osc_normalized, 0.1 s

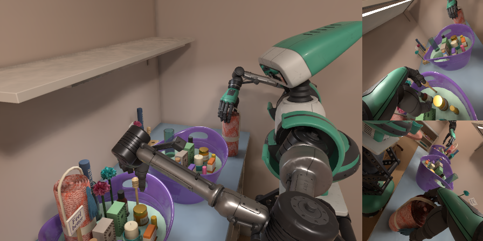R 302 -364 203, 0 0 -100, 21 98 0, 90, tips 15 -4 124, 21 101 125, 4 101 125, -13 101 122, -28 101 104. L 442 339 270, 9 -16 -98, -50 85 -18, 43, tips 15 -18 124, 24 -76 125, 6 -76 125, -10 -40 66, -21 -39 60. Base. Camera 135 889 684, 30 -88 -37, -95 -32 -2

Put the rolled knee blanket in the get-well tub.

[0.002, 0.002, -0.005, 0.000, 0.000, 0.000, -0.48, -0.001, -0.033, 0.000, 0.000, 0.027, 0.002, 0.000, -0.023, 0.000, 0.000, -0.021, 0.000, 0.003, -0.017, 0.006, 0.000, 0.000, 0.000, 0.000, 0.000, 0.000, 0.10, 0.000, 0.000, 0.000, 0.000, 0.000, 0.000, 0.000, 0.000, 0.000, 0.000, 0.000, 0.000, 0.000, 0.000, 0.000, 0.000, 0.000, 0.000]
